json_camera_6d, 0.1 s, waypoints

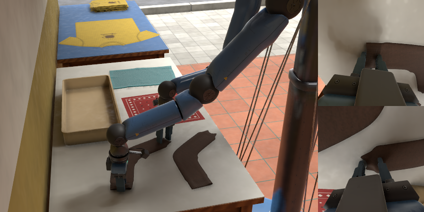R 20 138 1650, -6 91 42, -78 22 -59, 38. L -134 281 1388, 0 84 55, 3 -54 84, 30. Base. Camera 909, -2 -88 -47
{"right": {"position": [0.020, 0.138, 1.650], "rotation": [0.625, 0.359, -0.694, -0.779, 0.222, -0.587], "gripper": 0.038}, "left": {"position": [-0.134, 0.281, 1.388], "rotation": [-0.999, -0.016, 0.031, 0.035, -0.545, 0.838], "gripper": 0.030}, "base": [0.000, 0.000, 0.000]}

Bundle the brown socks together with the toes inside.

{"right": {"position": [0.015, 0.142, 1.647], "rotation": [0.625, 0.353, -0.696, -0.779, 0.220, -0.588], "gripper": 0.000}, "left": {"position": [-0.135, 0.278, 1.396], "rotation": [-0.999, -0.013, 0.032, 0.034, -0.549, 0.835], "gripper": 0.020}, "base": [-0.001, 0.000, 0.000]}
